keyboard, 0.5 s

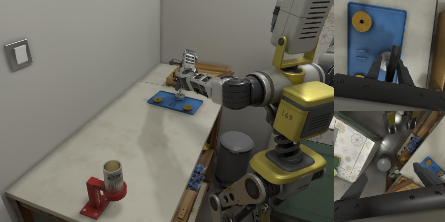R 524 261 1181, 0 100 0, -91 0 -41, 110. L 84 651 1377, -22 97 14, 55 0 84, 35. Base. Camera 1533, 1 51 86, 100 -2 0

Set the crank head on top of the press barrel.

L> f1 x35
